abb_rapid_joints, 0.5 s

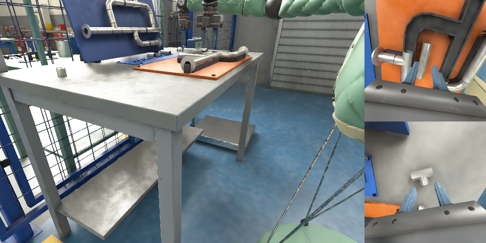R joints 88 43 -82 60 -95 94 -16, 989 -486 859, 0 0 -100, 53 -85 0, 46. L joints 101 0 -99 87 101 -81 4, 695 -288 867, 0 0 -100, -99 -16 0, 34. Torso joints 503. Camera 182 568 943, 55 -72 -43, -79 -61 1
T_ROB_R: MoveAbsJ [87.9,43.2,-82.1,60.0,-95.2,94.5,-15.9], vmax, fine, tool0;
T_ROB_R: g_MoveTo 46.0;
T_ROB_L: MoveAbsJ [100.9,0.0,-99.2,86.5,101.0,-81.5,4.2], vmax, fine, tool0;
T_ROB_L: g_MoveTo 34.0;
Set_torso [502.9];

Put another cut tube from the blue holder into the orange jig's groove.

T_ROB_R: MoveAbsJ [87.9,43.2,-82.2,60.0,-95.2,94.4,-15.9], vmax, fine, tool0;
T_ROB_L: MoveAbsJ [99.8,0.0,-100.0,86.5,100.0,-80.7,4.1], vmax, fine, tool0;
